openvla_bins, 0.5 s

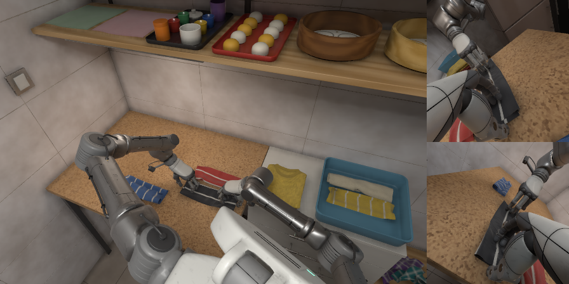R 77 266 1142, 3 71 70, -91 -27 31, 49, tips 13 18 134, 26 83 136, 7 83 135, -11 43 71. L -125 209 1215, 8 72 68, -91 -23 35, 50, tips 13 -18 134, 26 -83 135, 7 -83 135, -11 -44 71. Base. Camera 1806, -5 -72 -69

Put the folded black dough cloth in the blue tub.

128 130 130 128 128 128 120 128 128 128 128 128 128 128 128 128 128 128 128 128 132 131 128 128 128 122 128 128 128 128 128 128 128 128 128 128 128 128 128 128 128
